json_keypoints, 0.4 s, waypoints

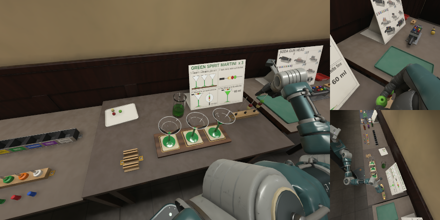R 200 -799 1011, 41 -11 -90, -26 -96 0, 5, tips 16 33 124, 16 61 125, 7 45 64, -11 43 56, -22 42 51. Base. Head -38 46. Camera 113 -56 1420, 55 -42 -72, -61 -79 0
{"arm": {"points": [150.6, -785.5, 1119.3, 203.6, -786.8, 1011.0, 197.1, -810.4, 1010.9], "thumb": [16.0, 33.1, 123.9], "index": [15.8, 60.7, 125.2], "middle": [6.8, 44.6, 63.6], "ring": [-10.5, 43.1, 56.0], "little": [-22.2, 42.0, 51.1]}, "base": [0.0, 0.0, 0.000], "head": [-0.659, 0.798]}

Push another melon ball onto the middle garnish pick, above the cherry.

{"arm": {"points": [151.3, -783.1, 1055.6, 203.3, -786.5, 947.0, 197.9, -805.8, 946.9], "thumb": [18.8, 63.0, 111.1], "index": [21.1, 30.3, 110.5], "middle": [6.8, 44.6, 62.5], "ring": [-10.7, 43.4, 55.9], "little": [-21.8, 42.0, 51.1]}, "base": [0.0, 0.2, 0.000], "head": [-0.656, 0.799]}
